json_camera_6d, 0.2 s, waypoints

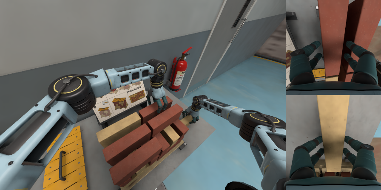R 372 191 776, 0 71 71, 55 59 -59, 48, tips 18 -31 131, 19 32 131, -19 32 131, -19 -32 131. L 78 60 537, 9 79 60, 55 46 -70, 61, tips 19 38 131, 19 -40 131, -19 -40 131, -19 37 131. Base. Camera 780, 0 -70 -71
{"right": {"position": [0.372, 0.191, 0.776], "rotation": [0.835, -0.389, 0.388, 0.549, 0.593, -0.589], "gripper": 0.048, "thumb": [0.018, -0.031, 0.131], "index": [0.019, 0.032, 0.131], "middle": [-0.019, 0.032, 0.131], "ring": [-0.019, -0.032, 0.131]}, "left": {"position": [0.078, 0.060, 0.537], "rotation": [0.833, -0.392, 0.390, 0.545, 0.463, -0.699], "gripper": 0.061, "thumb": [0.019, 0.038, 0.131], "index": [0.019, -0.040, 0.131], "middle": [-0.019, -0.040, 0.131], "ring": [-0.019, 0.037, 0.131]}, "base": [0.000, 0.000, 0.000]}

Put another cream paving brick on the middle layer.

{"right": {"position": [0.372, 0.192, 0.775], "rotation": [0.836, -0.391, 0.386, 0.549, 0.592, -0.589], "gripper": 0.032, "thumb": [0.018, -0.026, 0.131], "index": [0.019, 0.024, 0.130], "middle": [-0.019, 0.024, 0.130], "ring": [-0.019, -0.024, 0.130]}, "left": {"position": [0.076, 0.043, 0.521], "rotation": [0.833, -0.390, 0.391, 0.545, 0.463, -0.699], "gripper": 0.062, "thumb": [0.019, 0.039, 0.131], "index": [0.019, -0.039, 0.131], "middle": [-0.019, -0.039, 0.131], "ring": [-0.019, 0.039, 0.131]}, "base": [0.000, 0.000, 0.000]}
